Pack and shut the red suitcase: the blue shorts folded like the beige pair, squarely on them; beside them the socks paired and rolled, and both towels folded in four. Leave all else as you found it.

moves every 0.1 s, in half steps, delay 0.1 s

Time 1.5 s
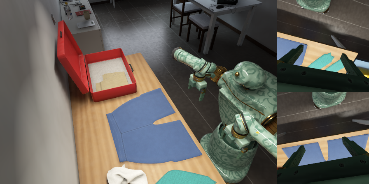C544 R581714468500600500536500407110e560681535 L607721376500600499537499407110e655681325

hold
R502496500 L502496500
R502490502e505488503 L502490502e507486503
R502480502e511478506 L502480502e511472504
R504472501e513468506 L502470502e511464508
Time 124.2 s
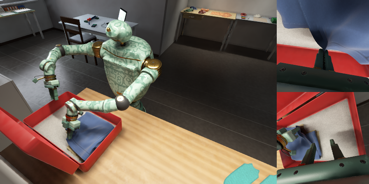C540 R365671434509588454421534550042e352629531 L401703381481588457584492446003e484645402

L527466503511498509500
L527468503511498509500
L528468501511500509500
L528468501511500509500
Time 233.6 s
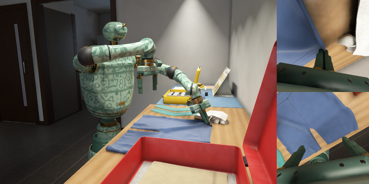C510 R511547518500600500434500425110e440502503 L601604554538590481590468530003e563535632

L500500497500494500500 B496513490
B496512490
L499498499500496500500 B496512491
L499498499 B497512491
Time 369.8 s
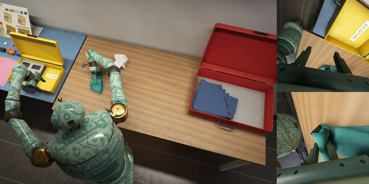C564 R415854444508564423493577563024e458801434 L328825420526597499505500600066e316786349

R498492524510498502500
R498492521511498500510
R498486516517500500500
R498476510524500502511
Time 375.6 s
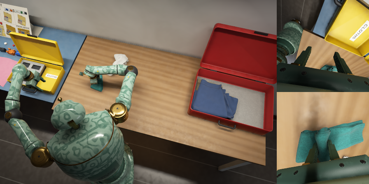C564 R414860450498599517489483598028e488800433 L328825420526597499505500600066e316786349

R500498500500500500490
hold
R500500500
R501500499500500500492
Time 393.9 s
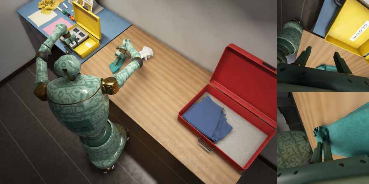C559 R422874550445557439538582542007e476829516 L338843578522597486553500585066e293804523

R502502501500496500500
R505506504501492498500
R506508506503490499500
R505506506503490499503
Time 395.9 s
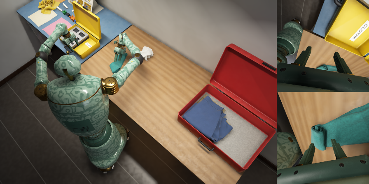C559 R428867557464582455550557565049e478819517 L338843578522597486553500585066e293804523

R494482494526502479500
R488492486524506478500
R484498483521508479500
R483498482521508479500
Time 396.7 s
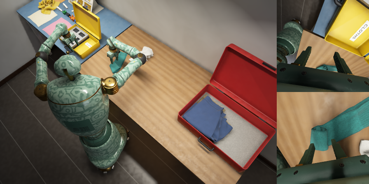C559 R423864552493599490568512572049e484814513 L338843578522597486553500585066e293804523

R484496483522506477500
R483496482522506477500
R483496482522508477500
R484494483522508477500
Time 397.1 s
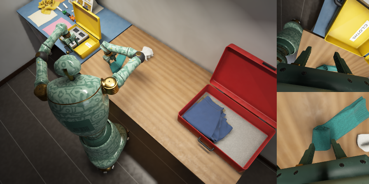C559 R420864549509599507572489568049e481812515 L338843578522597486553500585066e293804523

R485494481522506477500
R486494483521506479500
R491496489514504488500
hold
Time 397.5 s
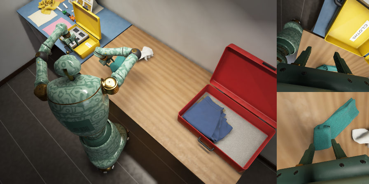C559 R417863545525594522572467561049e475808519 L338843578522597486553500585066e293804523

hold
hold
R497506497498510499503
R494514494498522499497e482502511
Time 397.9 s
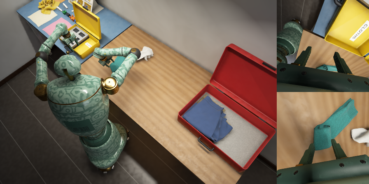C559 R416863545525594522573466560049e474807520 L338843578522597486553500585066e293804523

R490518493500526500500e479504512
R490518493500526500496
R492518493500526500500e480506510
R492518493500524500500e482500509
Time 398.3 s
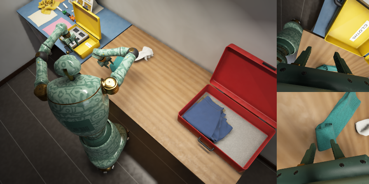C559 R414867544529594516583467545044e470809522 L338843578522597486553500585066e293804523

R493520496500516500500
R497522497
R499524497
R499524497
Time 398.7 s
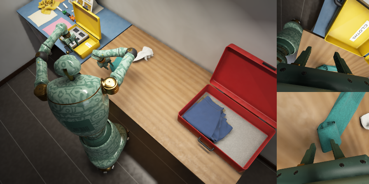C559 R413872543531594513587466537044e467810524 L338843578522597486553500585066e293804523

R497526497
R499524497
R499524497
R499522497
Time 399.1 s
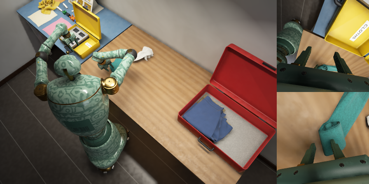C559 R413878543531594513587466537044e467814524 L338843578522597486553500585066e293804523

R499514497
hold
hold
hold
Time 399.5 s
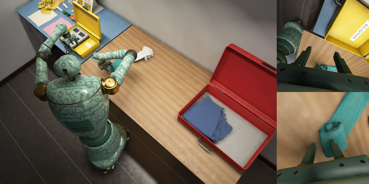C559 R413879543531594513587467537043e466815524 L338843578522597486553500585066e294804523

R500510500500500500497
R504510501500500500492
R506510502
R508508502501500498495
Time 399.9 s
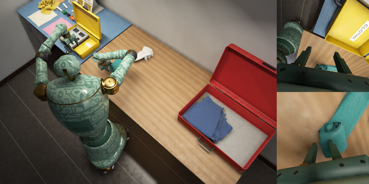C559 R413879543530594513587467537035e467815524 L338843578522597486553500585066e293804523

R510510503
R510508503501500498494
R511510504
R511508504501500498495
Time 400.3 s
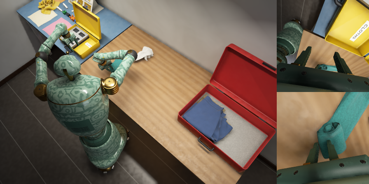C559 R413880543530594513587467537025e467816524 L338843578522597486553500585066e293804523

R513508504
R511508504501500498494
R510508503
R508508502500500500495
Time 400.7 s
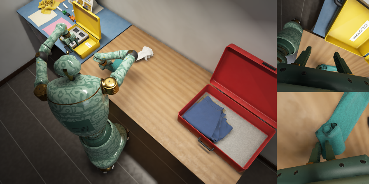C559 R415880544531594514587466537015e468815523 L338843578522597486553500585066e293804523

R510508503
R508508500498500499497
R508510500
R508510500
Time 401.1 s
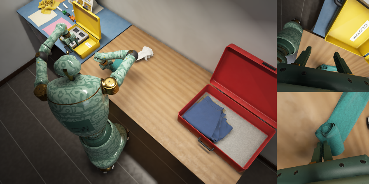C559 R416880544531594514586466537006e469815523 L338843578522597486553500585066e294804523

R510510501
R510512503
hold
hold
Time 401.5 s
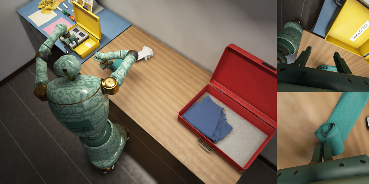C559 R416880545531594514586466537006e469815523 L338842578522597486553500585066e293804523

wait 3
R505500497496494507500
R506490495491488514500
R506482494490486518495
R504476493492484518500
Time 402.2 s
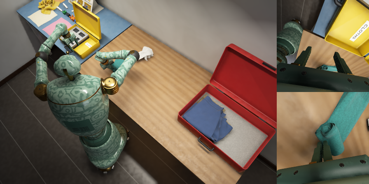C559 R417879545526596512586471542005e472815521 L338843578522597486553500585066e293804523

R502474494492484518500
R500474494490484518500
R497478489486482517500
R495482484484480516500
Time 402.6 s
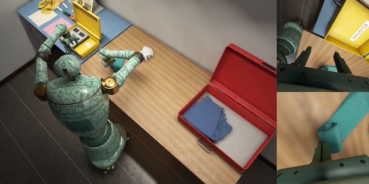C559 R418874543512599508583485553002e479814516 L338843578522597486553500585066e293804523

R495482482484480518500
R495482482484480518500
R493482481482480517500
R493482481482480517500
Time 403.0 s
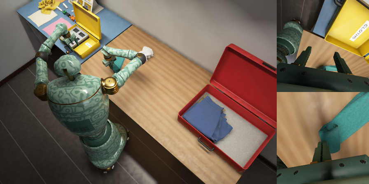C559 R417870540499600497575502566002e484814513 L338843578522597486553500585066e293804523

R495482482482480517500
R495482482482478517500
R496482480482478517500
R495484482484482518500
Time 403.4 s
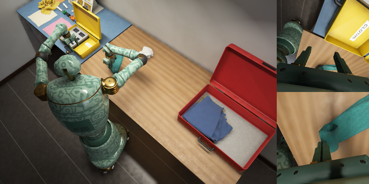C559 R415866536488598483562521576002e486814511 L338843578522597486553500585066e293804523

R497490489490488512500
R499496496
hold
hold
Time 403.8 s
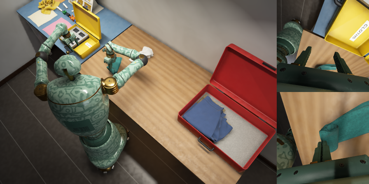C559 R415864534482595474553532579002e486815510 L338843578522597486553500585066e293804523

R501498498
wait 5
R500500508495494503500
R500500519490490505500
R499500523488488505500
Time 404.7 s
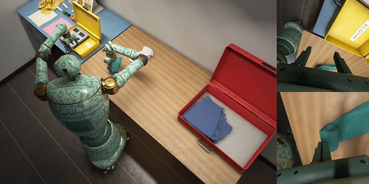C559 R415864534482594473551533579002e486815510 L338843578522597486553500585066e293804523

R500500521490488505500
R500500521490486505500
R502500521489486507500
R501500523489486507500
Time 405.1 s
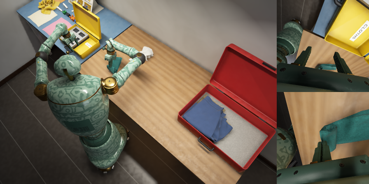C559 R415864539481591463542542580002e482814514 L338843578522597486553500585066e293804523

R501500523488488505500
R502500521488488505500
R502500521490488505500
R503502518490490505500
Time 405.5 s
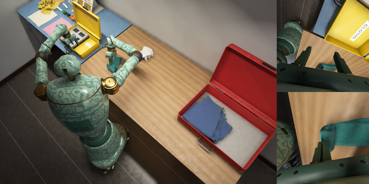C559 R415864544481586453532551580002e476813519 L338843578522597486553500585066e293804523

R508506515491492503500
R510508514491494503500
R510508514491494503500
R511508512489494503500
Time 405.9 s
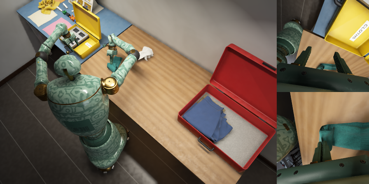C559 R416865548481581445525558577002e471813522 L338843578522597486553500585066e293804523

R510508514489494503500
R510508514489494501500
R510508514491494501500
R511508512491494503500
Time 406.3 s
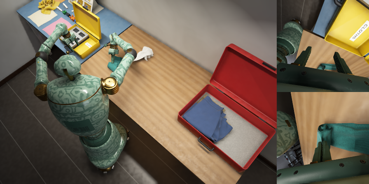C559 R418867551482576437521565573002e465813525 L338843578522597486553500585066e293804523

R511508512491494503500
R507510511491496501500
R504512508493500502500
R503512505493500502500
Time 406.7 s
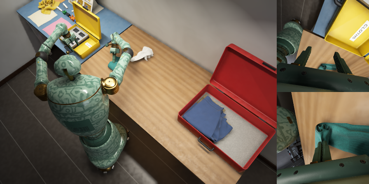C559 R420869554483571432517570569002e458813527 L338843578522597486553500585066e293804523

R503514505493500502500
R503514505494500500500
R501514504494500500500
R503512505493500502500
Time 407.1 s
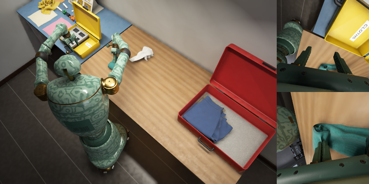C559 R421872556482567428516574565002e453816529 L338843578522597486553500585066e293804523

R503512505493500502500
hold
hold
hold
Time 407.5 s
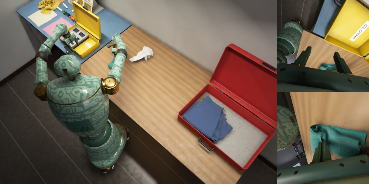C559 R421875557481564425516577562002e447819530 L338843578522597486553500585066e293804523

hold
hold
R500500500500500500514
R500498500500500500507
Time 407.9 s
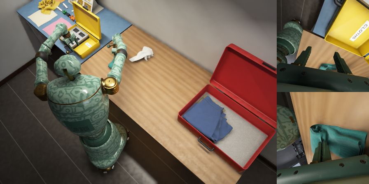C559 R421875557481564426516577562004e447819530 L338843578522597486553500585066e293804523

R499498497
hold
hold
hold
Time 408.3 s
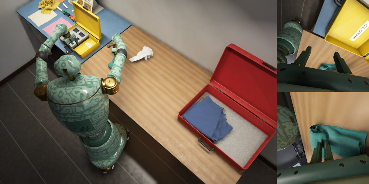C559 R421875557481564425515577562008e447819530 L338843578522597486553500585066e293804523

R500498500500500500508
hold
hold
hold
R501498503502500501504
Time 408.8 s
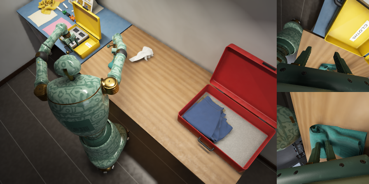C559 R421875557481564425516577562016e446819530 L338843578522597486553500585066e293804523

R502494507506500500500
R503492511509500497504
R504492514509500497500
R504494514509500499503
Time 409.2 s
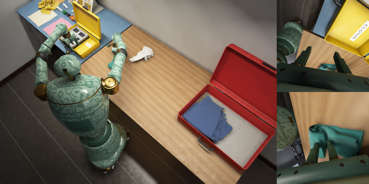C559 R421874559482567428516574565024e447817530 L338843578522597486553500585066e293804523

R504494514509500499500
R503488509512500495506
R501480504521502494500
R496474501527504494507
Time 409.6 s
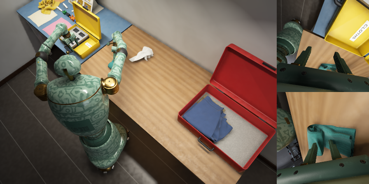C559 R422873562483572433518569570033e448815530 L338843578522597486553500585066e293804523

R496470499529506494500
R496468499527506494506
R496470499525506493500
R494476494526506491500
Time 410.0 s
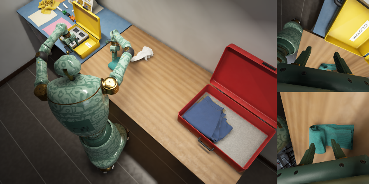C559 R422867562485585449523553582046e463809526 L338843578522597486553500585066e293804523

R493488483527508487500
R493496475527510487500
R492498472527510487500
R491496474527510487500
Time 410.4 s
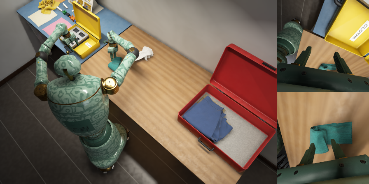C559 R420864559491594468532533589046e472807521 L338843578522597486553500585066e293804523

R493496475527510487500
R494496473527512487505
R494496473527512487500
R494496473527510487500
